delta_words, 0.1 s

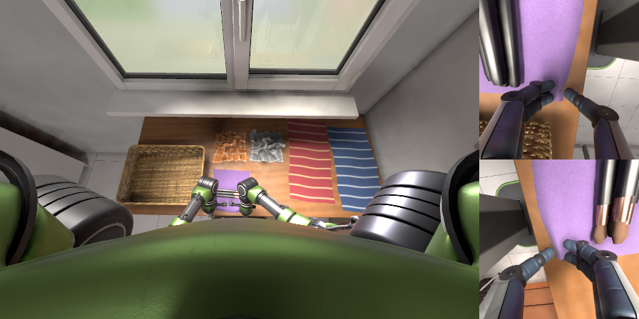R 32 1008 102, 0 100 0, 7 0 100, 14, tips 0 -16 146, 12 15 147, -12 15 147. L -147 1008 111, -1 100 0, -8 0 -100, 14, tips 0 16 146, 12 -15 147, -12 -15 146. Base. Head 0 69. Camera 1027, 0 93 36, 100 0 0

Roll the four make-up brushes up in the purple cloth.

R down 2 near 1 open 1t500500500i500500500m500500500 L down 2t500500499i500500500m500500500 B500500500
